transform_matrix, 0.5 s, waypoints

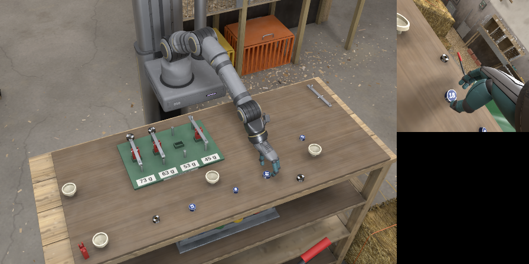R 669 112 56, 0 0 -100, 97 24 0, 38, tips 12 14 104, 20 65 105, 6 65 105. Base. Camera 1423 -440 1160, -65 26 -72, 37 93 -1
matrix: -0.239 0.971 -0.004 0.669 0.971 0.239 -0.001 0.112 0.000 -0.004 -1.000 0.056; gripper: 0.038; thumb: 0.012 0.014 0.104; index: 0.020 0.065 0.105; middle: 0.006 0.065 0.105
base: 0.000 0.000 0.000

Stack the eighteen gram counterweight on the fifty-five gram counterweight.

matrix: -0.229 0.973 0.001 0.669 0.973 0.229 -0.003 0.113 -0.004 0.000 -1.000 0.026; middle: 0.005 0.064 0.105
